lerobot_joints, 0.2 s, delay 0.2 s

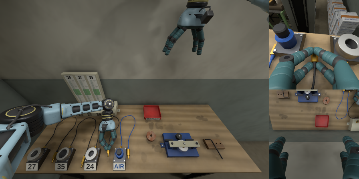R joints 140 13 -133 43 -39 110 109, 533 -204 457, 0 0 -100, 0 100 0, 112, tips 19 -66 131, 19 66 131, -19 66 131, -19 -66 131. L joints 76 36 -104 90 -59 95 146, 306 139 36, -77 -7 -63, -10 100 0, 0, tips 19 5 132, 19 -7 131, -19 -9 131, -19 11 132. Torso joints 723. Base. Camera 139 -1 581, 75 -1 -66, -1 -100 0
{"right_j1.pos": 139.9, "right_j2.pos": 13.4, "right_j3.pos": -133.1, "right_j4.pos": 42.8, "right_j5.pos": -39.0, "right_j6.pos": 109.6, "right_j7.pos": 109.3, "right_grip.pos": 100, "right_thumb_x.pos": 18.6, "right_thumb_y.pos": -65.8, "right_thumb_z.pos": 131.2, "right_index_x.pos": 18.6, "right_index_y.pos": 65.7, "right_index_z.pos": 131.2, "right_middle_x.pos": -18.6, "right_middle_y.pos": 65.7, "right_middle_z.pos": 131.2, "right_ring_x.pos": -18.6, "right_ring_y.pos": -65.7, "right_ring_z.pos": 131.2, "left_j1.pos": 75.8, "left_j2.pos": 36.2, "left_j3.pos": -104.0, "left_j4.pos": 89.9, "left_j5.pos": -58.6, "left_j6.pos": 94.9, "left_j7.pos": 146.2, "left_grip.pos": 0, "left_thumb_x.pos": 18.6, "left_thumb_y.pos": 5.1, "left_thumb_z.pos": 131.7, "left_index_x.pos": 18.6, "left_index_y.pos": -7.2, "left_index_z.pos": 131.5, "left_middle_x.pos": -18.6, "left_middle_y.pos": -9.0, "left_middle_z.pos": 131.3, "left_ring_x.pos": -18.6, "left_ring_y.pos": 11.5, "left_ring_z.pos": 131.6, "t1.pos": 723.1, "forward.pos": 0.0, "left.pos": 0.0, "turn_left.pos": 0.0}

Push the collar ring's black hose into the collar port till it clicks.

{"right_j1.pos": 139.9, "right_j2.pos": 13.4, "right_j3.pos": -133.1, "right_j4.pos": 42.7, "right_j5.pos": -39.0, "right_j6.pos": 109.6, "right_j7.pos": 109.2, "right_grip.pos": 100, "right_thumb_x.pos": 18.6, "right_thumb_y.pos": -65.8, "right_thumb_z.pos": 131.2, "right_index_x.pos": 18.6, "right_index_y.pos": 65.7, "right_index_z.pos": 131.2, "right_middle_x.pos": -18.6, "right_middle_y.pos": 65.7, "right_middle_z.pos": 131.2, "right_ring_x.pos": -18.6, "right_ring_y.pos": -65.7, "right_ring_z.pos": 131.2, "left_j1.pos": 80.8, "left_j2.pos": 39.8, "left_j3.pos": -102.6, "left_j4.pos": 97.6, "left_j5.pos": -61.9, "left_j6.pos": 92.7, "left_j7.pos": 150.7, "left_grip.pos": 0, "left_thumb_x.pos": 18.6, "left_thumb_y.pos": 1.1, "left_thumb_z.pos": 130.0, "left_index_x.pos": 18.6, "left_index_y.pos": -1.5, "left_index_z.pos": 128.9, "left_middle_x.pos": -18.6, "left_middle_y.pos": -3.8, "left_middle_z.pos": 129.1, "left_ring_x.pos": -18.6, "left_ring_y.pos": 5.2, "left_ring_z.pos": 129.2, "t1.pos": 723.3, "forward.pos": 0.0, "left.pos": 0.0, "turn_left.pos": 0.0}
